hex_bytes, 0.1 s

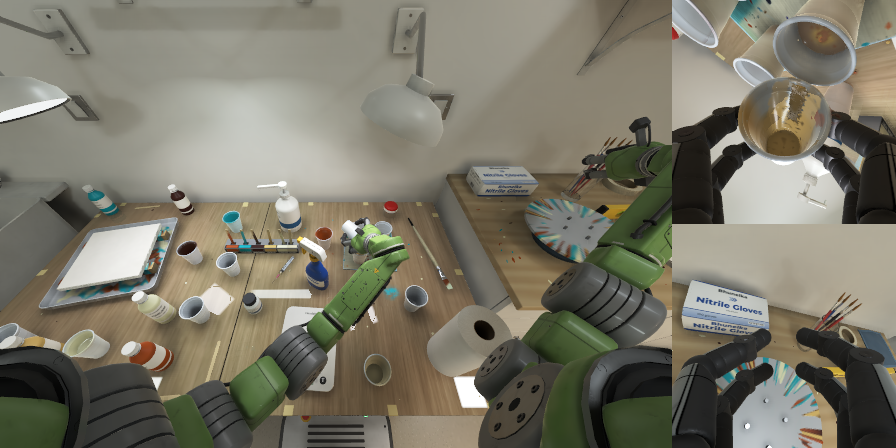R 698 329 514, 36 50 79, 88 -47 -10, 22, tips 18 -19 146, 18 19 146, -18 19 146, -18 -19 146. L 65 608 503, -26 60 75, -70 41 -58, 49, tips 18 33 146, 18 -32 147, -18 -30 146, -18 30 146. Base. Head 0 48. Camera 752, 0 74 67, 100 0 0

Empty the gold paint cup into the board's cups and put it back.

800800800800800800D458008008008008008008008008008008008007DF8098297B0948778B9D800800800800800800800800800800800800800800800800800
